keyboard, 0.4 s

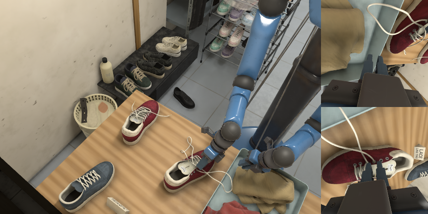R 197 1111 503, -40 89 -22, -64 -45 -63, 13. L 380 1118 511, -39 88 27, -79 -47 40, 12. Base. Camera 2039, 1 81 59, 100 -2 0

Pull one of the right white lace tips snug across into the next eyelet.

R> a26 f3 w4 i1 e1 j1
